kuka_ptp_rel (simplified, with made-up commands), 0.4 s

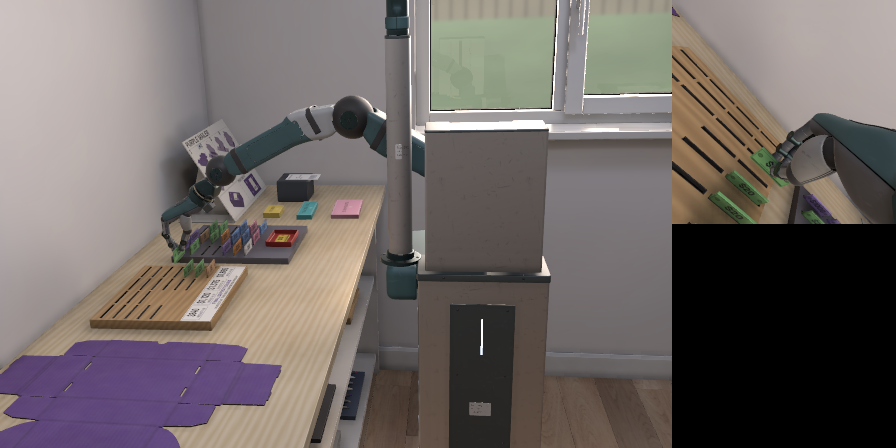R joints -85 51 67 20 -7, 110 749 94, 8 10 -99, -2 100 9, 0, tips 15 39 125, 24 54 125, 6 53 126. Torso joints 532. Base. Camera -1545 90 698, 94 14 -31, 14 -99 -4

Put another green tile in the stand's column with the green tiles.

PTP_REL {A1 -0.23, A2 0.72, A3 1.17, A4 -2.46, A5 -1.58}
GRIP(0.3)
SET_base({forward 0.3, left 0.0, turn_left 0.00})
